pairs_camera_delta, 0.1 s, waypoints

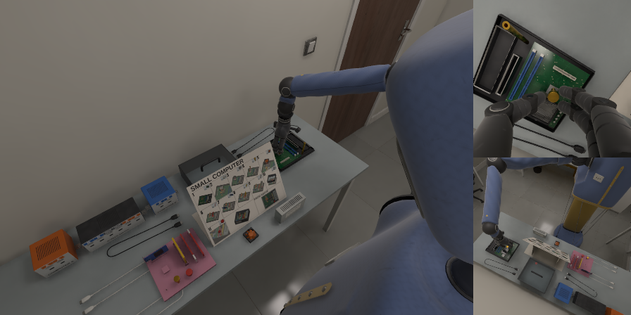R 236 -60 1376, 3 67 74, -46 67 -58, 23, tips 0 -23 176, 15 22 178, -15 22 177. Base. Camera 1065, -3 -67 -74

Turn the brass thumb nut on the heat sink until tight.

position x=-2 y=+0 z=+0 rotation rx=-0.7 ry=-15.8 rz=-17.4 grip=-1 thumb thumb_x=+0 thumb_y=+1 thumb_z=+0 index index_x=+0 index_y=+0 index_z=+0 middle middle_x=+0 middle_y=-1 middle_z=+0 | base forward=+0 left=+0 turn_left=+0.0
